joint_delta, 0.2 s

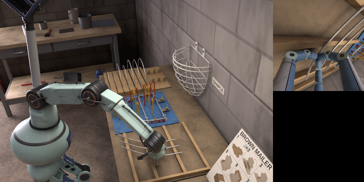R joints 40 63 57 36 72 -130, 517 -305 825, 15 50 -85, 26 81 53, 2, tips 0 -12 132, 6 4 133, -6 4 132. Torso joints 268. Base. Camera 272 -1316 1871, 14 84 -53, 98 -20 -7

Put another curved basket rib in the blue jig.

R498497487492519518498t500503498i496497497m504497497 B500500500
